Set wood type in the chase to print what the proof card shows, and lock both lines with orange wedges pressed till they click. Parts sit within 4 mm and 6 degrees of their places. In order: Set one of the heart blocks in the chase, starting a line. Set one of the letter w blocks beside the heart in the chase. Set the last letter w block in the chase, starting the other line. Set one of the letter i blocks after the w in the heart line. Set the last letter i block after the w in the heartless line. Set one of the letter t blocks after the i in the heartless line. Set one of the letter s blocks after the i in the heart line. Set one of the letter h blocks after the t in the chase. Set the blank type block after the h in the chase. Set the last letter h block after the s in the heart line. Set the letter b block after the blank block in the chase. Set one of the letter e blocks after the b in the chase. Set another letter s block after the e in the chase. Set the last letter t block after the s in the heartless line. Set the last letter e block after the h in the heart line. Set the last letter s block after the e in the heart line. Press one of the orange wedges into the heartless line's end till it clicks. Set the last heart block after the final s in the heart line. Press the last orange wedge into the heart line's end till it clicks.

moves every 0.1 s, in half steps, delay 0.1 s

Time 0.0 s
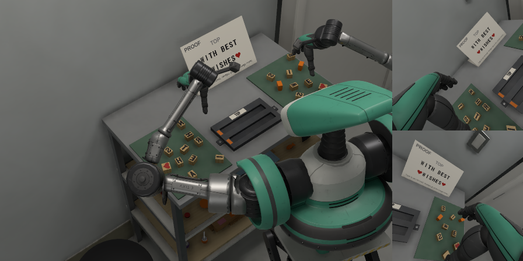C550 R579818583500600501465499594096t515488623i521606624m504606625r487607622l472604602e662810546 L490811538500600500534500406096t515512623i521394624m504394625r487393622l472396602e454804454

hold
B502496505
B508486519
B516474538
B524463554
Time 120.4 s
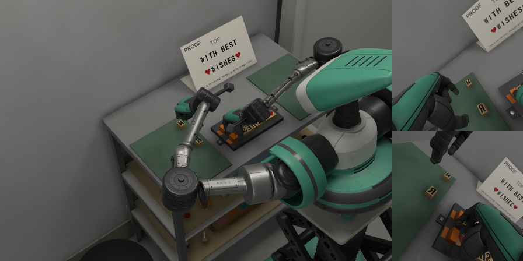C550 R518869548500600500438500579028t515516625i515575625m506544574r490539564l478540557e598813584 L484845544500600500560500420030t515484624i515422625m506456574r490460566l478461559e478797440

Ri499506500r500501502l500500502
Rl500500502
R500498502i499506500
R500496502i499507500
R500484502
R500468502
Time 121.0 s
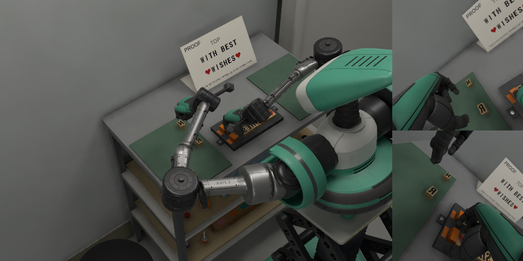C550 R518868548500600500438500579029t515516625i515576625m506544574r490540566l478540559e598812584 L484845544500600500560500420030t515484624i515422625m506456574r490460566l478461559e478797440

R509462511
R524472523i500499500
R551478546i501496500
R577476567e596482543
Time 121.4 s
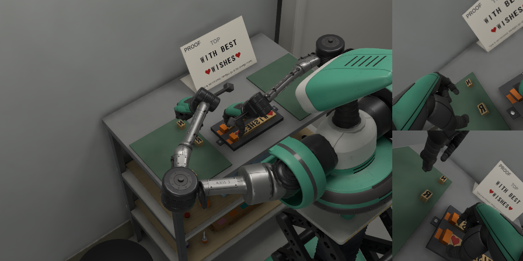C550 R520862551500600500438500579031t515516625i514580625m506544574r490540566l478540559e604810587 L484845544500600500560500420030t515484624i515422625m506456574r490460566l478461559e478797440

R593470583e622478544
R599468588i500499500e631480533
R599468588e638486522
R597468588e642488508
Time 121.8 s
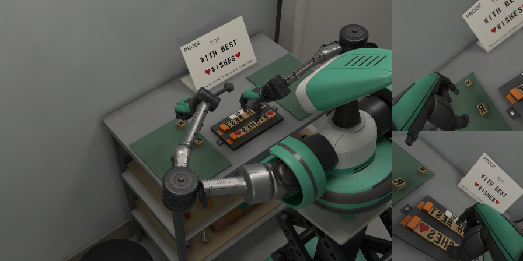C550 R539856567499600500438500579029t515516625i515578625m506544574r490540566l478540559e631806595 L484845544500600500560500420030t515484624i515422625m506456574r490460566l478461559e478797440

R595468587500502498500e643490496
R597468588e641490482
R597470586e632494469
R593468585
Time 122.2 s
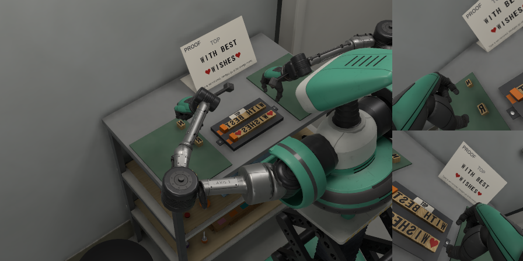C550 R558850585500600500439500579029t515516625i515577625m506544574r490540566l478540559e659804592 L484845544500600500560500420030t515484624i515422625m506456574r490460566l478461559e477798440

R576474571
R557484551
R531490530
hold
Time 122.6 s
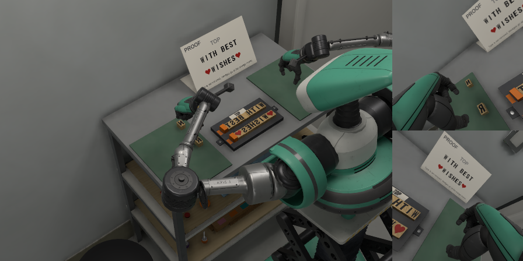C550 R572846598500600500439500579029t515516625i515577625m506544574r490540566l478540559e674805585 L485845544500600500560500420030t515484624i515422625m506456574r490460566l478461559e478797440

R502498502
hold
hold
hold
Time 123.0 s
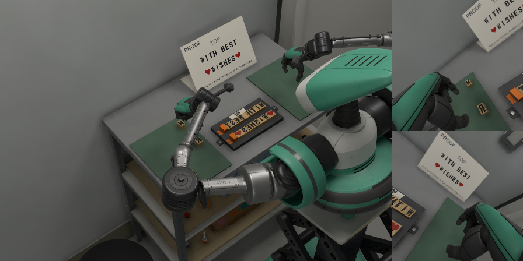C550 R573845599500600500439500579029t515516625i515577625m506544574r490540566l478540559e674805585 L484845544500600500560500420030t515484624i515422625m506456574r490460566l478461559e478797440

hold
hold
hold
hold
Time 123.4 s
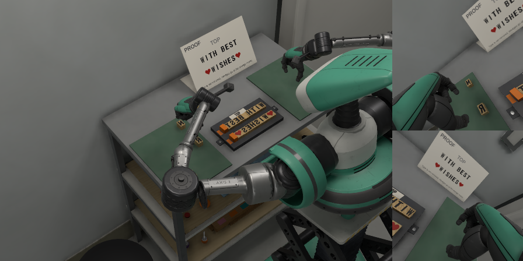C550 R573845599500600500439500579029t515516625i515577625m506544574r490540566l478540559e674805585 L484845544500600500560500420030t515484624i515422625m506456574r490460566l478461559e478797440

hold
hold
hold
hold
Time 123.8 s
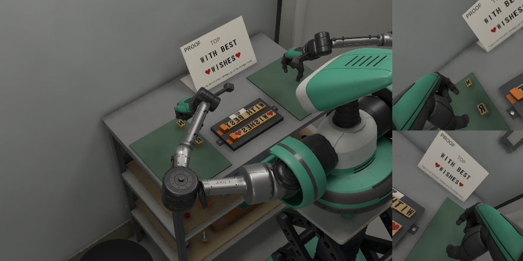C550 R573845599500600500439500579029t515516625i515577625m506544574r490540566l478540559e674805585 L484845544500600500560500420030t515484624i515422625m506456574r490460566l478461559e478797440

done
